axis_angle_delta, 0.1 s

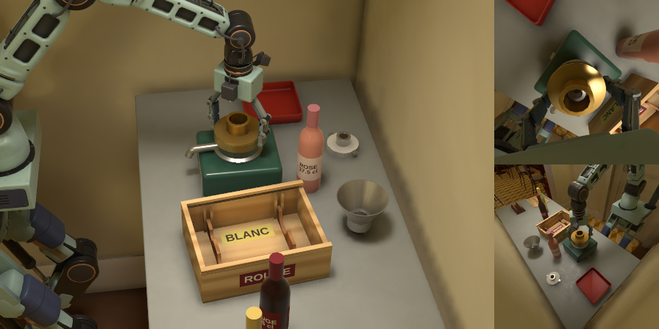R 574 8 131, 0 0 -100, 81 -58 0, 112. Base. Camera 407 -1457 1373, 9 73 -67, 99 -12 1

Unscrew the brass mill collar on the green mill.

position: 0.0 0.1 0.0; rotation: 0.00 0.00 1.00 28.5; gripper: 10.3
